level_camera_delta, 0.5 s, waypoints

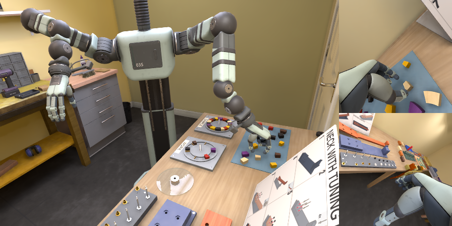R -355 254 602, 0 100 0, 1 0 -100, 81, tips 13 -10 103, 18 89 104, 3 90 105, -11 90 102. L 289 487 626, -1 100 0, -95 -1 31, 17, tips 12 -19 104, 13 -60 105, 5 -37 62, -8 -34 55. Base. Camera 526, -4 43 90, 100 9 0

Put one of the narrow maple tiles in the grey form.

R500500500500500500500 L498522499500500500499t500500500i500500500m500500500r500500500 B500500500
